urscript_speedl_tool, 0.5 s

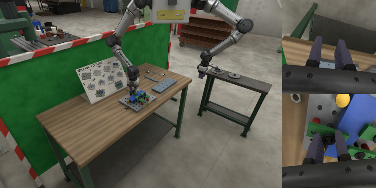R -69 768 1171, -1 100 0, 98 1 -21, 26. L 512 699 1275, 0 100 0, -60 0 -80, 28. Base. Camera 1739, 0 57 82, 100 1 0

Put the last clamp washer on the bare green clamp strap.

speedl(in_tool([-0.002, 0.001, 0.014, 0.00, 0.00, 0.00]), a=5) # right
rq_move(145) # right
speedl(in_tool([0.000, 0.000, 0.000, 0.00, 0.00, 0.00]), a=5) # left
rq_move(179) # left
set_base([0.000, 0.000, 0.000])
